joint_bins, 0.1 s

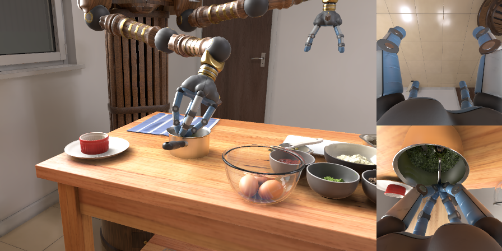R joints -39 75 73 41 -99 -76 22, 931 -105 85, 23 -51 -83, 90 -21 38, 0, tips 0 -9 179, 10 1 179, 0 10 180, -10 0 180. L joints 16 96 79 76 -93 -102 -3, 524 812 303, 0 0 -100, 0 -100 0, 195, tips 0 110 179, 110 0 179, 0 -110 179, -110 0 179. Torso joints 364. Camera 1791 -438 365, -89 36 -28, 37 93 1

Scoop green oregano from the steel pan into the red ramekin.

135 133 133 124 134 124 122 0 128 129 127 127 128 127 128 127 127 130 128 126 128 128 128 128 128 128 128 255 128 128 128 128 128 128 128 128 128 128 128 128 128
